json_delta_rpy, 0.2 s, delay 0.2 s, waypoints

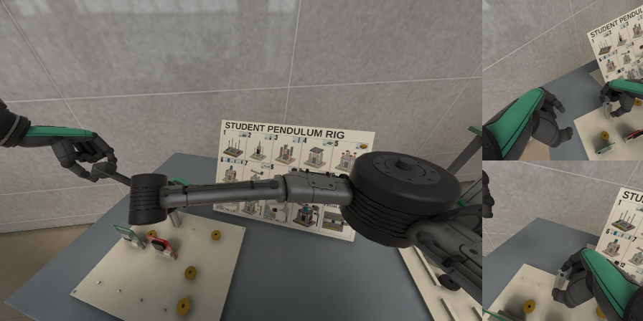R 472 244 860, 8 42 -90, 98 -18 0, 21, tips 15 22 125, 15 72 126, 6 44 74, -10 41 66, -21 39 60. L 469 378 978, -3 -26 -97, -99 17 -1, 19, tips 15 -23 124, 15 -71 125, 6 -43 74, -10 -40 66, -22 -39 59. Base. Head 6 21. Camera 203 10 1209, 81 10 -57, 10 -99 -3

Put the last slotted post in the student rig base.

{"right": {"position": {"x": 0.2, "y": 0.0, "z": 0.1}, "grip": 0.12, "thumb": {"thumb_x": 0.1, "thumb_y": 7.1, "thumb_z": 0.0}, "index": {"index_x": 0.0, "index_y": -7.2, "index_z": 0.1}, "middle": {"middle_x": 0.0, "middle_y": 0.0, "middle_z": 0.1}, "ring": {"ring_x": 0.0, "ring_y": -0.1, "ring_z": -0.5}, "little": {"little_x": 0.0, "little_y": -0.1, "little_z": 0.1}}, "left": {"position": {"x": -0.4, "y": -0.2, "z": -0.2}, "rotation": {"roll": -0.1, "pitch": 0.6, "yaw": 0.2}, "thumb": {"thumb_x": -0.1, "thumb_y": -0.1, "thumb_z": 0.0}, "index": {"index_x": -0.1, "index_y": 1.0, "index_z": 0.0}, "middle": {"middle_x": 0.0, "middle_y": -0.1, "middle_z": 0.2}, "ring": {"ring_x": -0.1, "ring_y": 0.4, "ring_z": -0.7}, "little": {"little_x": 0.5, "little_y": 0.0, "little_z": -0.2}}, "base": {"forward": 0.1, "left": 0.5, "turn_left": 0.0}}
